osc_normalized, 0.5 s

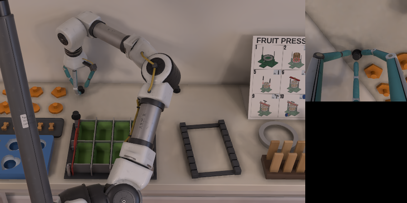R 758 -231 862, 20 -8 -98, -12 99 -10, 33, tips 0 -23 200, 20 12 200, -20 12 199. Base. Camera -563 -7 1980, 69 -27 -67, -34 -94 3

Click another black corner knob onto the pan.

[0.000, 0.000, 0.000, 0.000, 0.000, 0.000, 0.73, 0.000, 0.028, 0.003, -0.024, -0.019, 0.001, 0.025, -0.013, 0.000, 0.000, 0.000, 0.000]
